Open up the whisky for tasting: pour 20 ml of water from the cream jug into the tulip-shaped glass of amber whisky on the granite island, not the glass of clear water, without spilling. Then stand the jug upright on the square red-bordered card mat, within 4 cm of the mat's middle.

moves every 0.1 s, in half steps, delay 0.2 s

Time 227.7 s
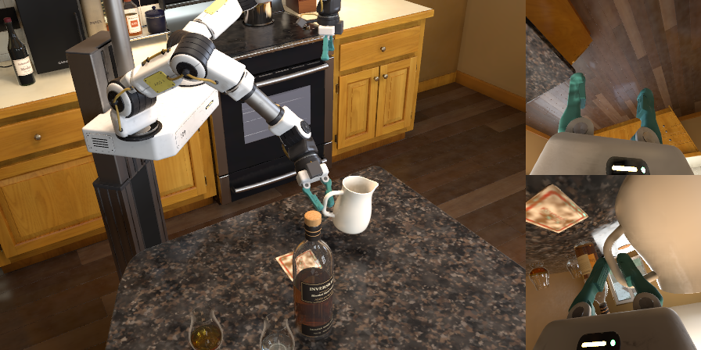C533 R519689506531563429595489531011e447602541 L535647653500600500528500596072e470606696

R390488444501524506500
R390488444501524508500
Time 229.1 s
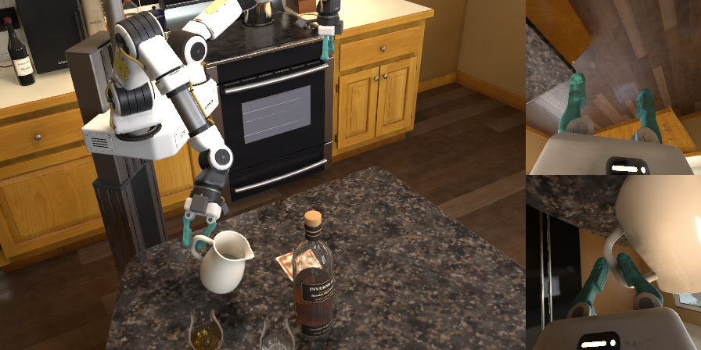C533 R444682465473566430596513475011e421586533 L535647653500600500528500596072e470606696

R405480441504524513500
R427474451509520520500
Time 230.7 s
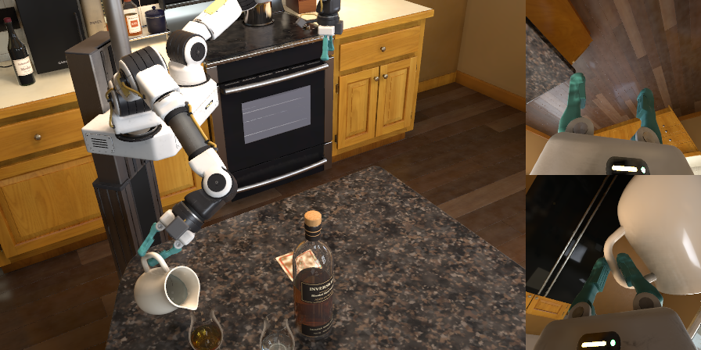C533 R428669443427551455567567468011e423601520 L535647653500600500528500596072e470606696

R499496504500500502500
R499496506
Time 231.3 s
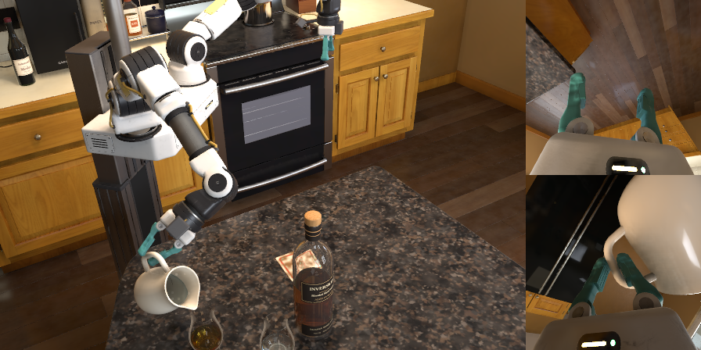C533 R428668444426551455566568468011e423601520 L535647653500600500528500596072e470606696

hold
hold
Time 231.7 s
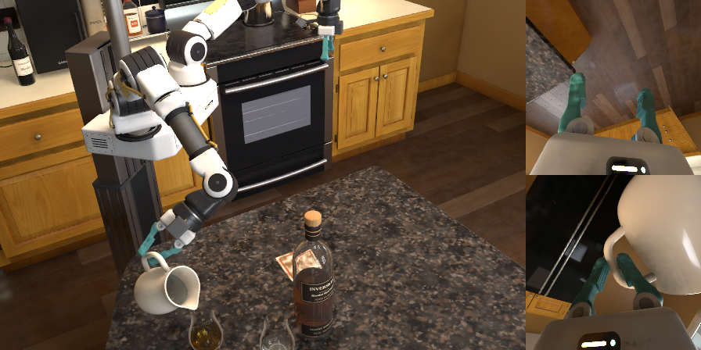C533 R428669444426551455566568468011e423601520 L535647653500600500528500596072e470606696

hold
hold
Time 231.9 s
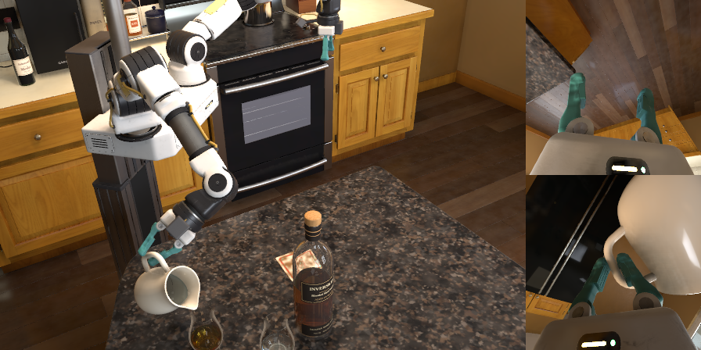C533 R428669444426551455566568468011e423601520 L535647653500600500528500596072e470606696

R500494502500500500500
R502494502502500502500
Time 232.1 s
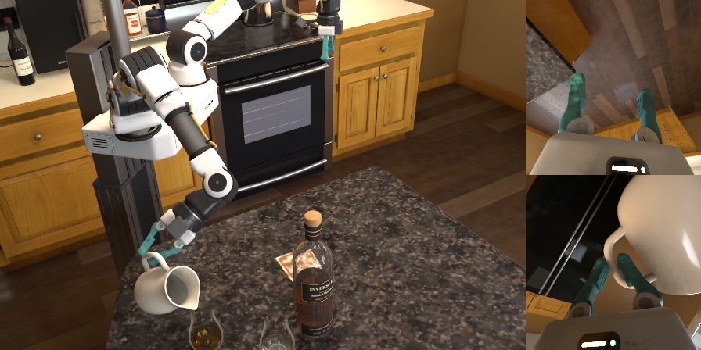C533 R428669444426551455566568468011e423601520 L535647653500600500528500596072e470606696

R506492503505500505500
R510490502507500505500
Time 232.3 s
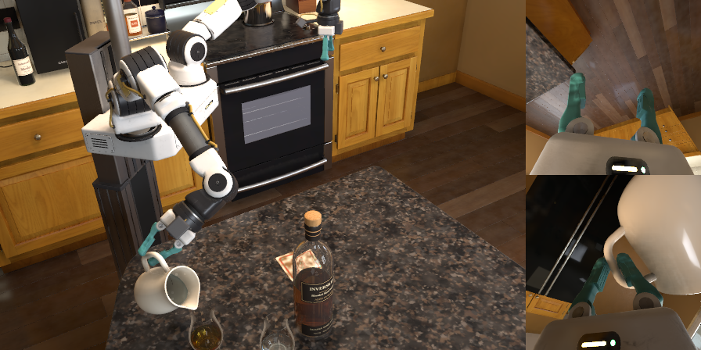C533 R428668444426551455566568468011e423601520 L535647653500600500528500596072e470606696

R512488500509500506500
R512488500511500508500
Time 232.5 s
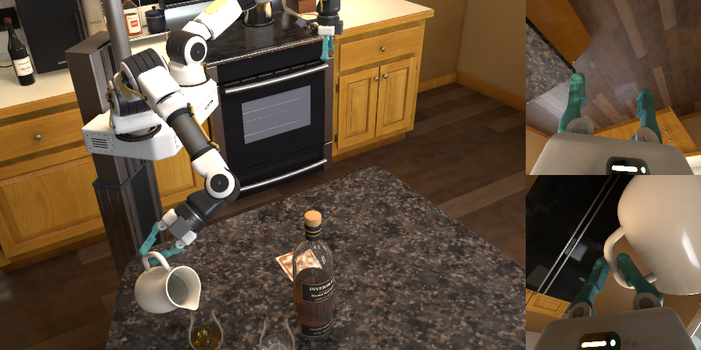C533 R429668444425550457564570470011e424602520 L535647653500600500528500596072e470606696

R513486498512500510500
R513484496512500512500
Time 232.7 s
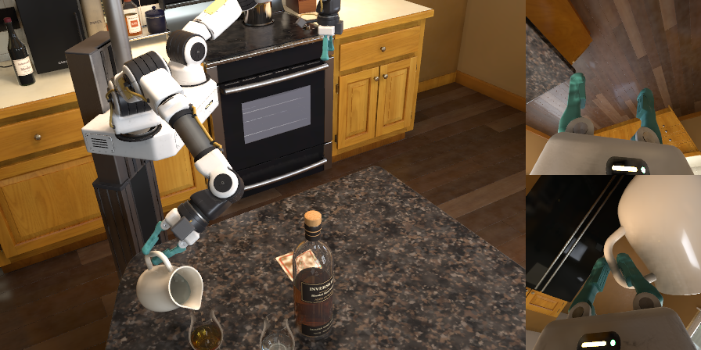C533 R430667443424550459563573473011e425604519 L535647653500600500528500596072e470606696

R513484496510500512500
R511486498510500512500
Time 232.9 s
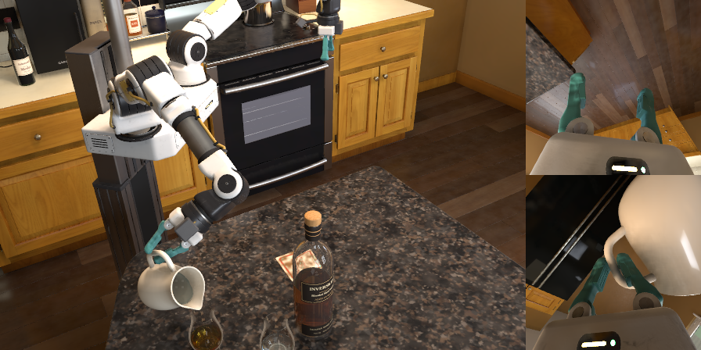C533 R432666443422549462560577476010e426606518 L535647653500600500528500596072e470606696

R507486497508500510500
R506486499507498509500
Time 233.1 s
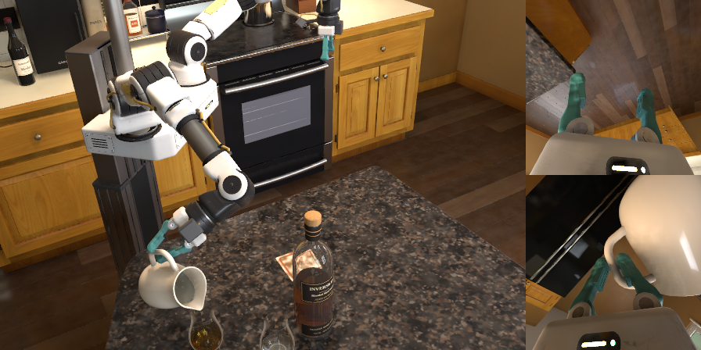C533 R433665442420547464556580479010e428609518 L535647653500600500528500596072e470606696

R504488501503498507500
R502492500501500504500
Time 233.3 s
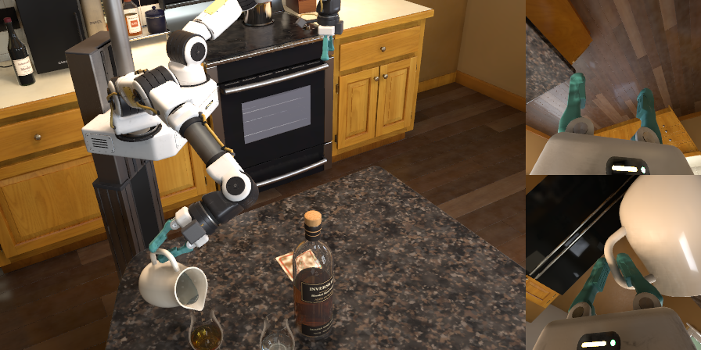C533 R434664442418545465553583482010e429611517 L535647653500600500528500596072e470606696

hold
hold
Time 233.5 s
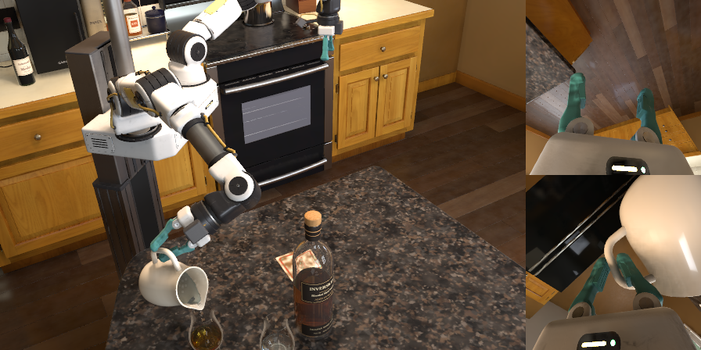C533 R435663441417544465551584483010e430613517 L535647653500600500528500596072e470606696

R497494504
hold
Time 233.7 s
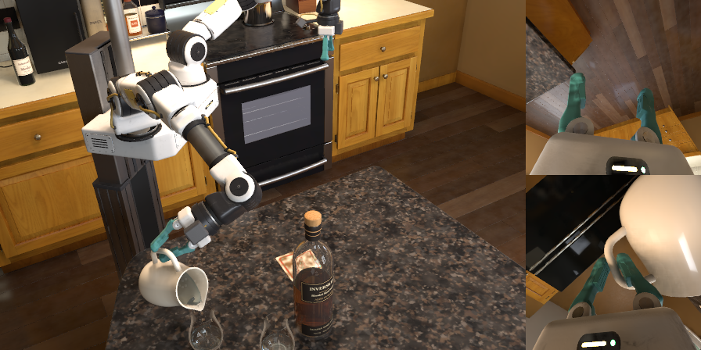C533 R435664441417543466551585484010e430614517 L535647653500600500528500596072e470606696

hold
hold
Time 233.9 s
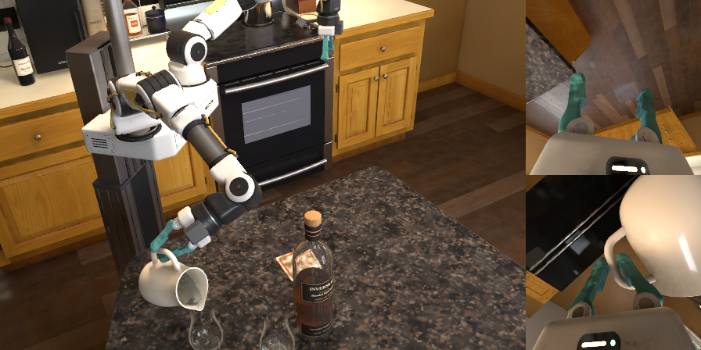C533 R435663441417543465551585484010e430614517 L535647653500600500528500596072e470606696

hold
hold
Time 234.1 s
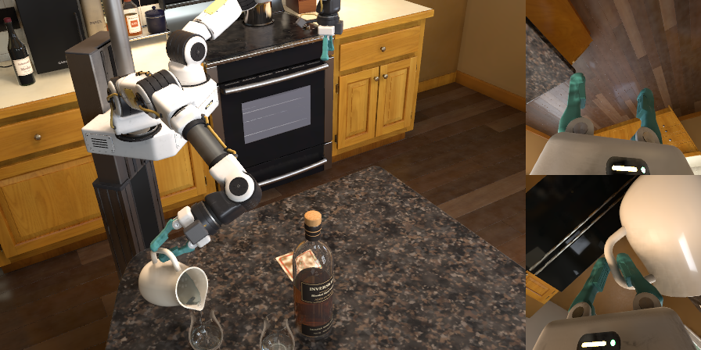C533 R435663441417543466551585484010e430614517 L535647653500600500528500596072e470606696

hold
R500494502
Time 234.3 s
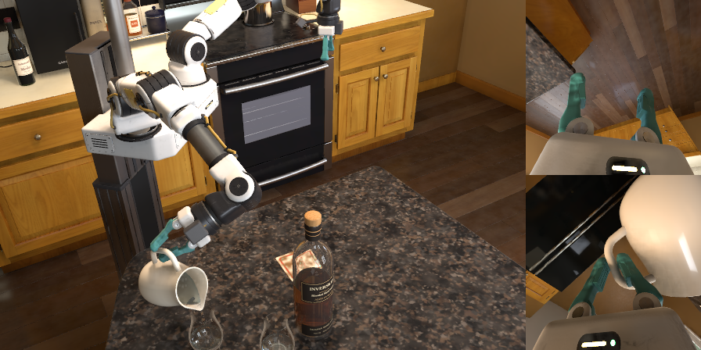C533 R435663441417543466551585484010e430614517 L535647653500600500528500596072e470606696

R500494502502500502500
R500494502
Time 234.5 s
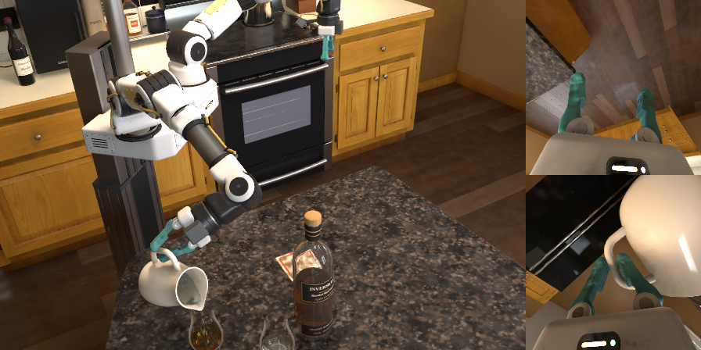C533 R435663441417543466551585484010e430614517 L535647653500600500528500596072e470606696

R500494502502500502500
hold
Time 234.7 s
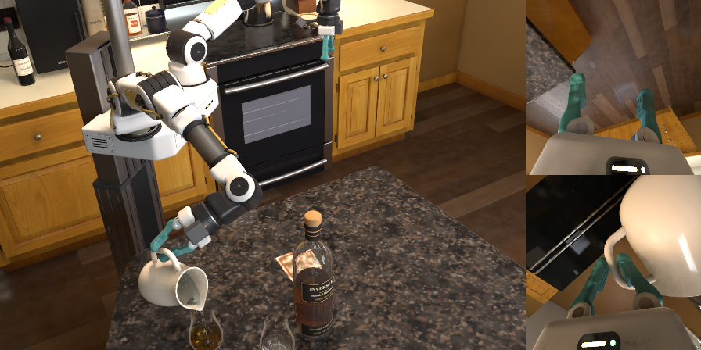C533 R435663441416543466550585484010e431614517 L535647653500600500528500596072e470606696

R499494504
R499494504
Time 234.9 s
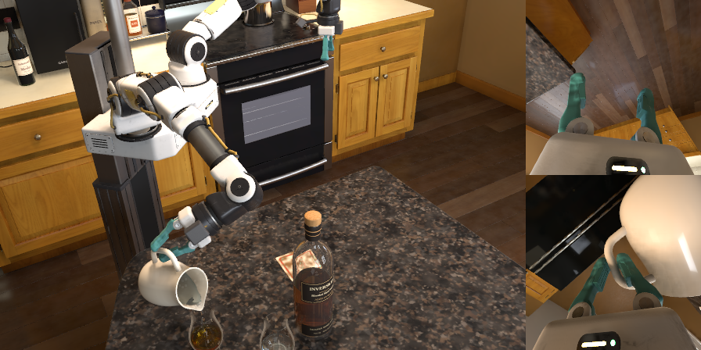C533 R435663441416543466549586485010e431615517 L535647653500600500528500596072e470606696

hold
hold
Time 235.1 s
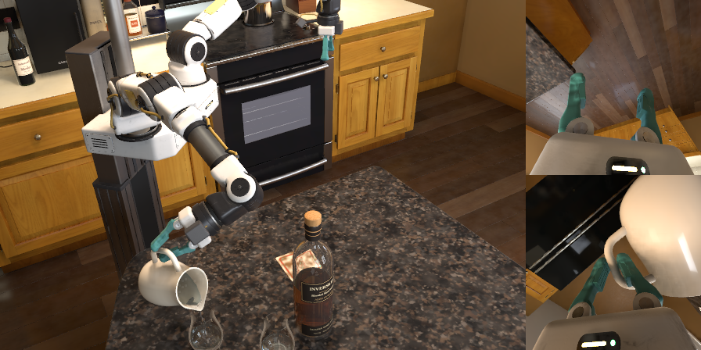C533 R435663441416542466549586485010e431615517 L535647653500600500528500596072e470606696

hold
hold
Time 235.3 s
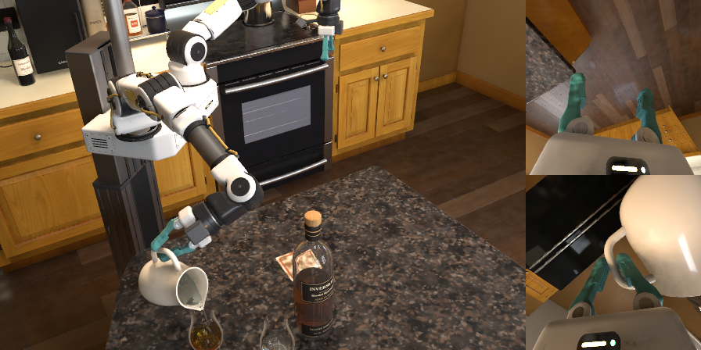C533 R435663441416542466549586485010e431615517 L535647653500600500528500596072e470606696

hold
hold
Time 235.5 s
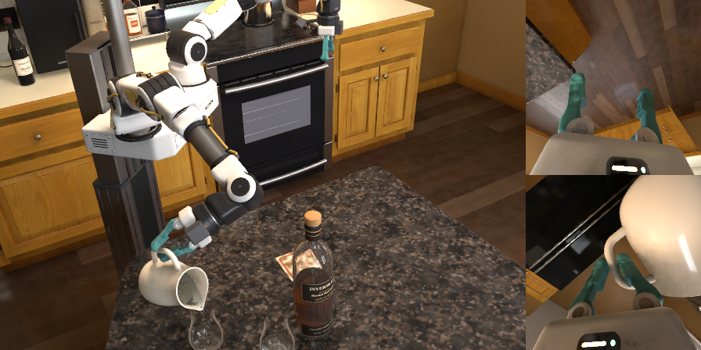C533 R435663441416542466549586485010e431615517 L535647653500600500528500596072e470606696

hold
hold
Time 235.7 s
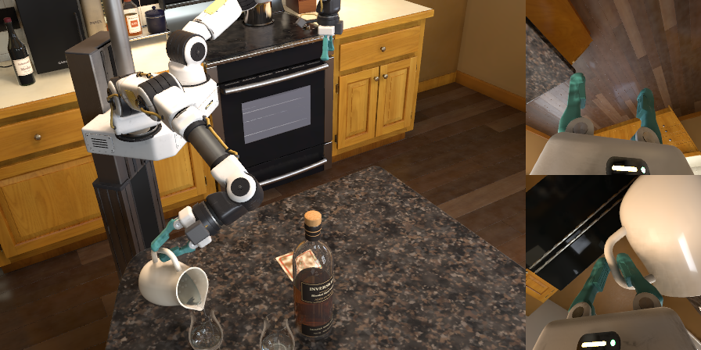C533 R435663441416542466549586485010e431615517 L535647653500600500528500596072e470606696

hold
R495500505496500497500
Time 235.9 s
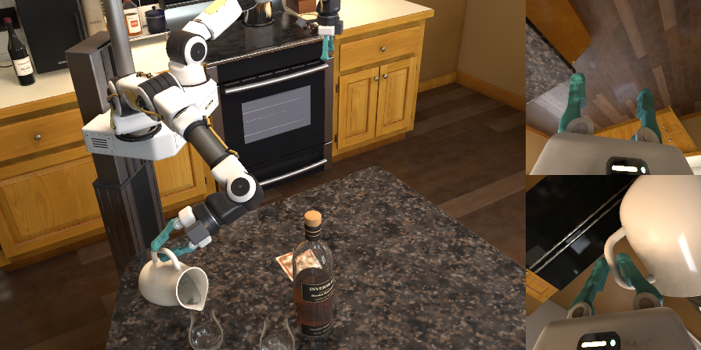C533 R435663441416542466549586485010e431615517 L535647653500600500528500596072e470606696

R490504508493500493500
R486508512490500486500
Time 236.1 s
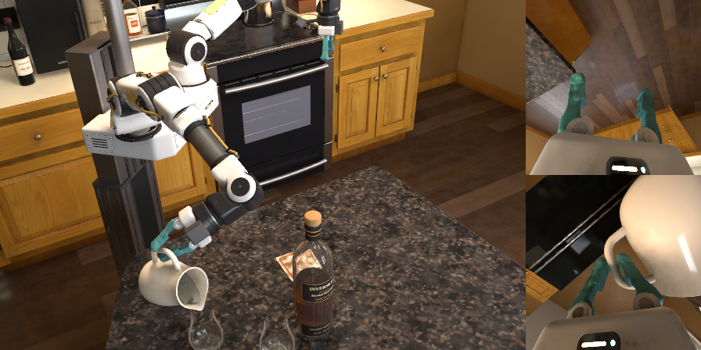C533 R435663441416543466550585485010e431615517 L535647653500600500528500596072e470606696

R485510516487500481500
R485512516487500481500
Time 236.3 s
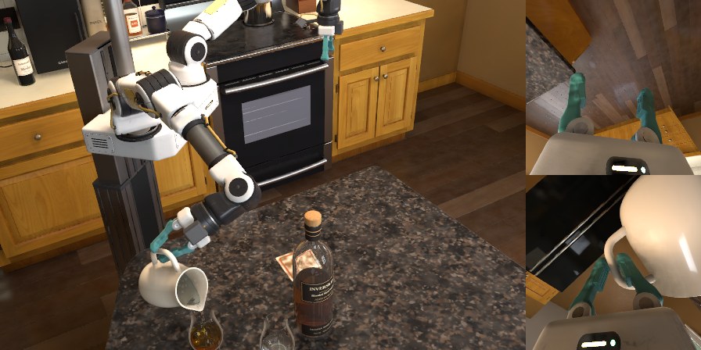C533 R434664441417544465552583482010e430613517 L535647653500600500528500596072e470606696

R485512514487500483500
R488508510490500486500
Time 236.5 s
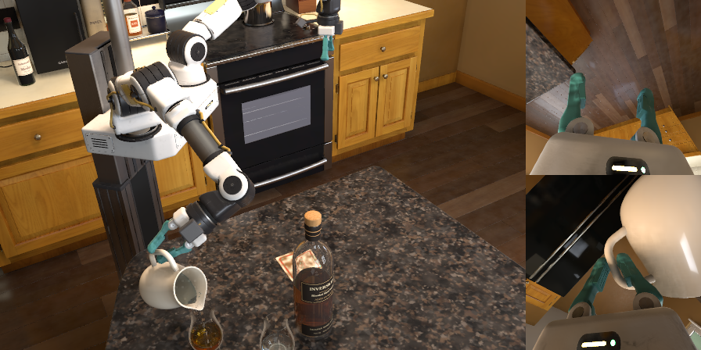C533 R433666443421548462558579478010e428609518 L535647653500600500528500596072e470606696

R492504509492500490500
R495500507
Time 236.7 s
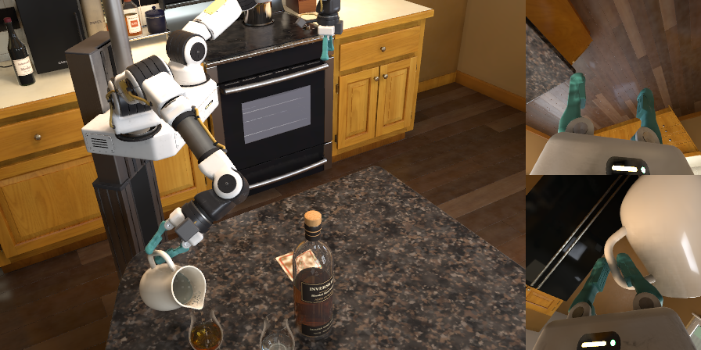C533 R431668444424551460562574475010e426606518 L535647653500600500528500596072e470606696

R497496504498500498500
hold
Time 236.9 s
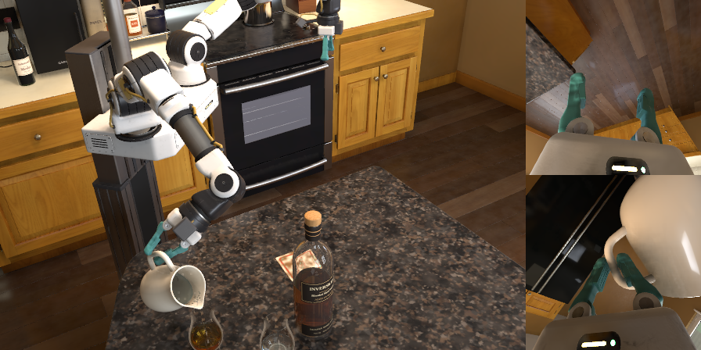C533 R431668444425552459564572473010e425604519 L535647653500600500528500596072e470606696

hold
R499496504
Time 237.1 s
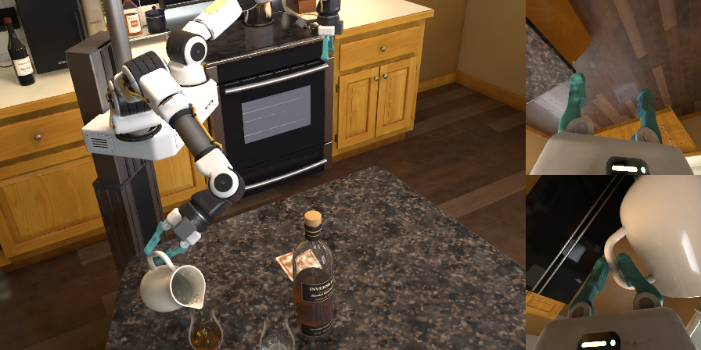C533 R431668444425552459564572474010e425603519 L535647653500600500528500596072e470606696

hold
hold
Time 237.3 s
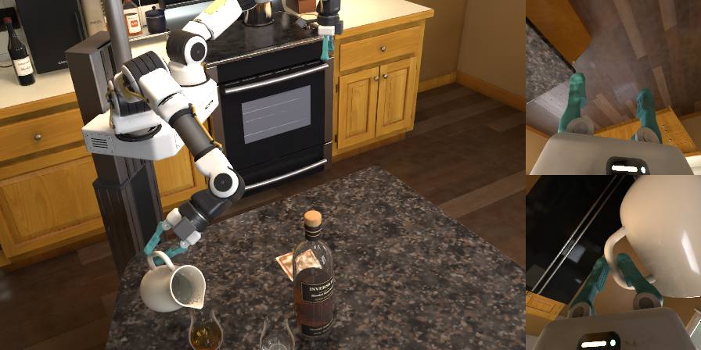C533 R431668444425552459565572474010e425603519 L535647653500600500528500596072e470606696

hold
hold
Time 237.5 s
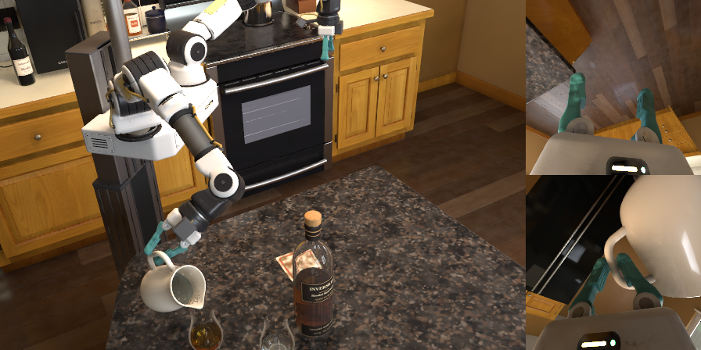C533 R431668444425552459565572474010e425603519 L535647653500600500528500596072e470606696

hold
hold
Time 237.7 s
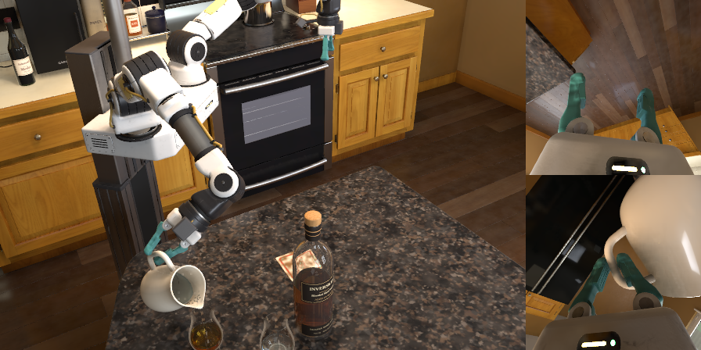C533 R431668444425552459565572474010e425603519 L535647653500600500528500596072e470606696

hold
hold
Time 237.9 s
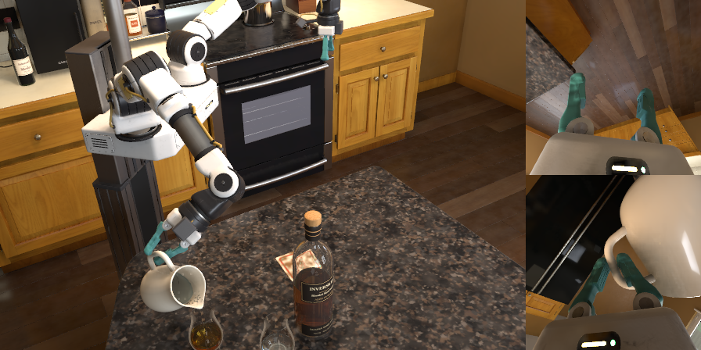C533 R431668444425552459565572474010e425603519 L535647653500600500528500596072e470606696

R495498505497500495500
R490500508493500493500
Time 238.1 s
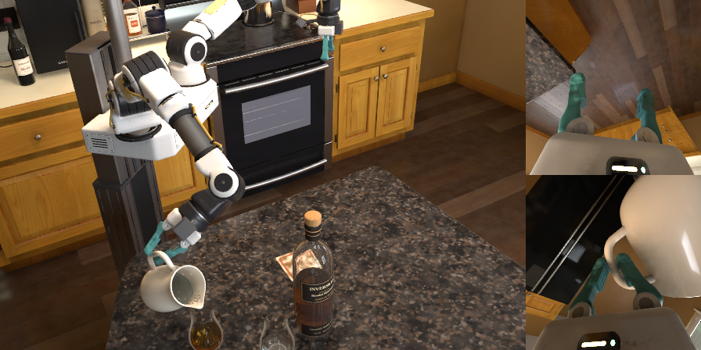C533 R431668444425552459565572474010e425603519 L535647653500600500528500596072e470606696

R483504513488500486500
R478508519485500481500
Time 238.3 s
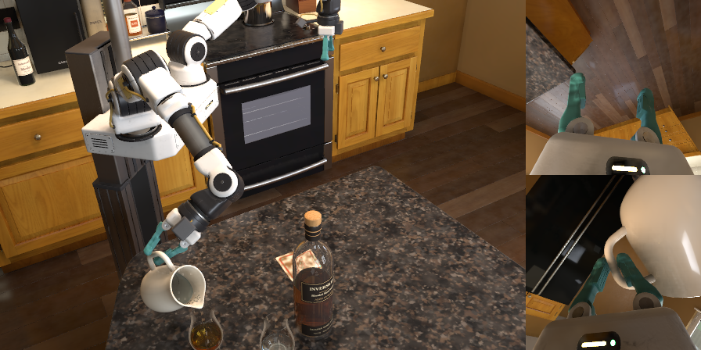C533 R430669444426553458566570473010e424603519 L535647653500600500528500596072e470606696

R475512524482500475500
R473518528479502470500
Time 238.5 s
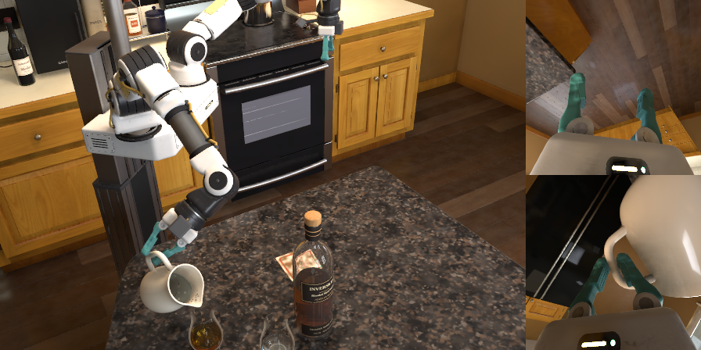C533 R429670445429555456570565470010e423600520 L535647653500600500528500596072e470606696

R473520526477502468500
R477520524477500468500
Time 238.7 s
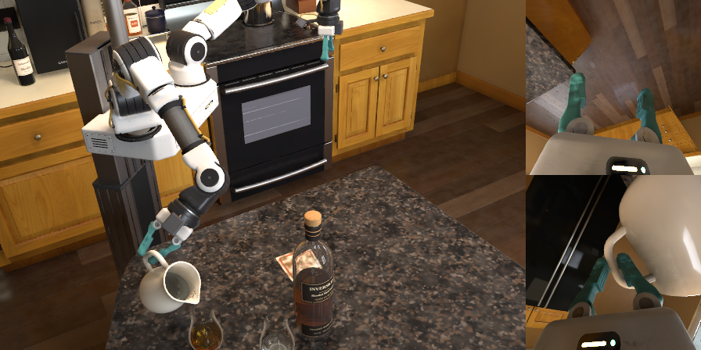C533 R426672448435558452575556466010e420596522 L535647653500600500528500596072e470606696

R489522529477498468500
R504522535477496468500
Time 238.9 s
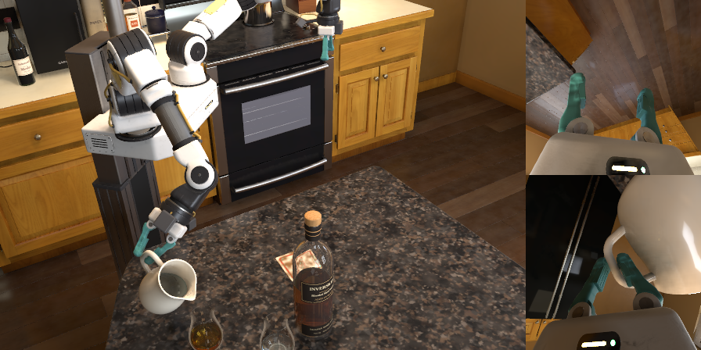C533 R424674450441561447581544462011e417592524 L535647653500600500528500596072e470606696

R533522546481490468500
R561520557484484473500
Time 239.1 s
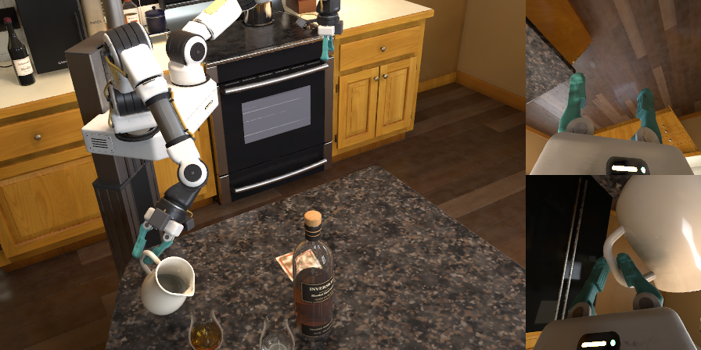C533 R423677453449563441586532459011e416589527 L535647653500600500528500596072e470606696

R582518565488480476500
R594516569490478478500
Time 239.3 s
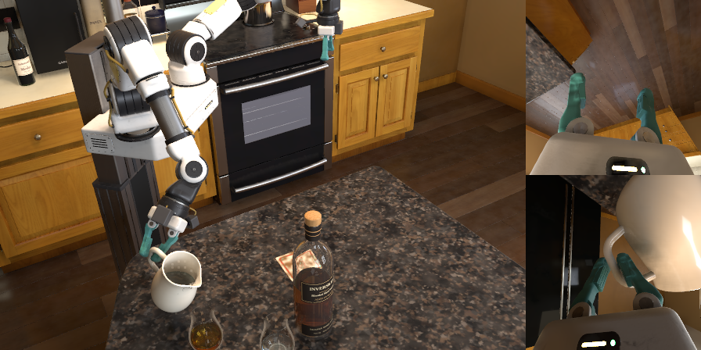C533 R427680457459564435590520462011e415587529 L535647653500600500528500596072e470606696

R596514567491478480500
R596514566493478483500
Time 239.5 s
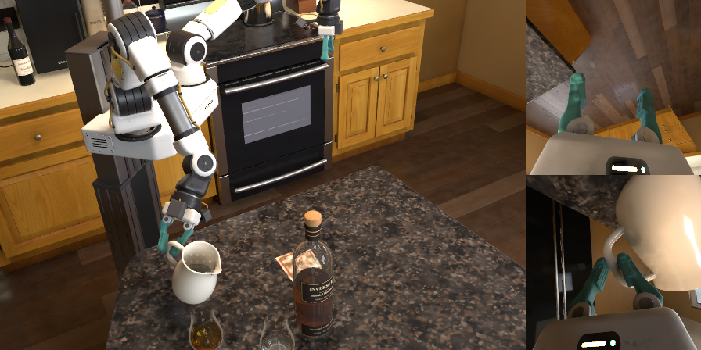C533 R436682464469564430594511468011e417585532 L535647653500600500528500596072e470606696

R597514562493478483500
R597514562493478481500
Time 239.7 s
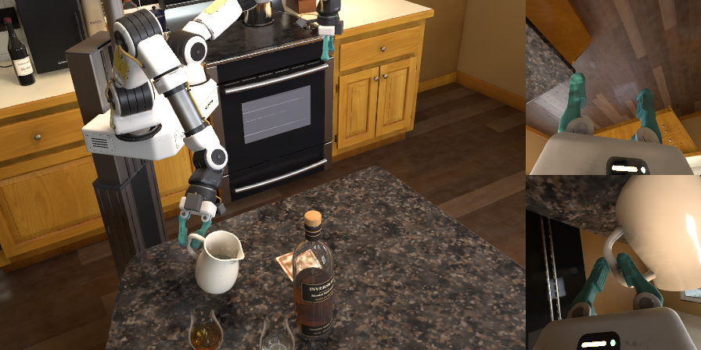C533 R446684471479564426597504475011e420585534 L535647653500600500528500596072e470606696

R599512562491478480500
R599512562491478480500e535522498
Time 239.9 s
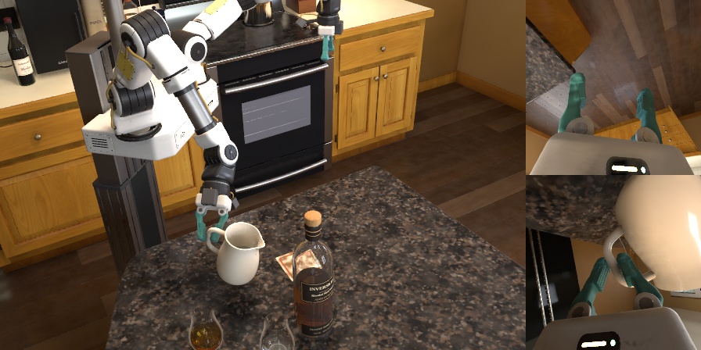C533 R456685477488563423599498483011e423586535 L535647653500600500528500596072e470606696

R600514558493478483500
R596520555493478483500
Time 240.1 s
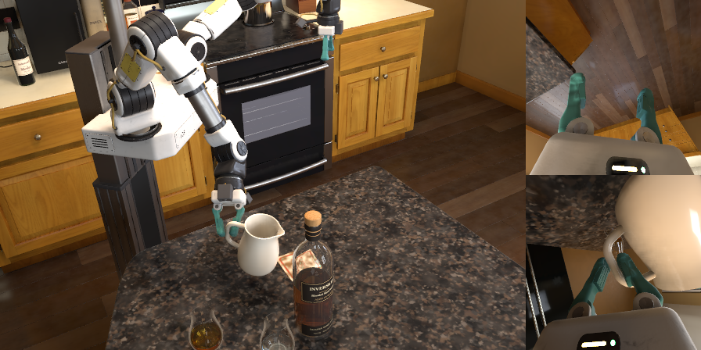C533 R467687483498561421599491491011e427587536 L535647653500600500528500596072e470606696

R574538543495484485500
R548554529496488489500
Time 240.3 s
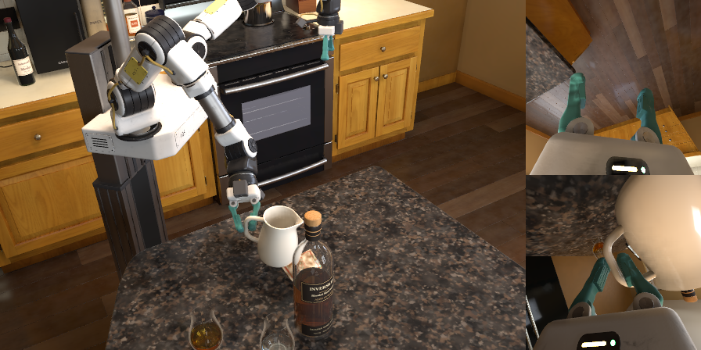C533 R477689489508559420599486499011e431590535 L535647653500600500528500596072e470606696

R522552514
R505540505
